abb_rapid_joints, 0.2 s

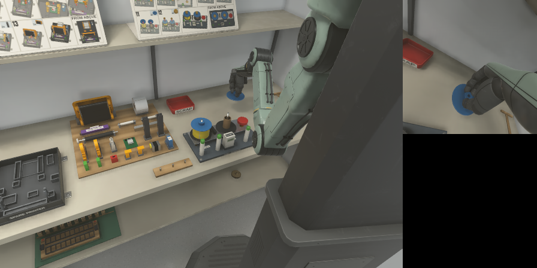R joints 5 15 104 8 -83 -12, 660 -7 118, 1 0 -100, 99 14 1, 16, tips 20 38 148, 30 72 150, 8 74 150, -13 52 68. Torso joints 628. Base. Camera -332 297 747, 74 -11 -67, -10 -99 6
MoveAbsJ [5.5,15.4,104.3,8.3,-82.7,-12.0], vmax, fine, tool0;
g_MoveTo 15.9;
Set_thumb [19.8,38.1,148.3];
Set_index [30.2,72.4,149.7];
Set_middle [7.6,73.9,149.8];
Set_ring [-13.3,51.9,67.6];
Set_torso [627.5];
Set_base [0.0,0.0,0.0];

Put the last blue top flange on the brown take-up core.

MoveAbsJ [4.0,11.0,114.0,8.6,-88.7,-11.5], vmax, fine, tool0;
g_MoveTo 1.3;
Set_thumb [21.7,56.6,142.3];
Set_index [28.8,63.4,146.6];
Set_middle [7.2,64.0,145.7];
Set_ring [-13.3,52.0,67.6];
Set_base [0.1,0.0,0.0];
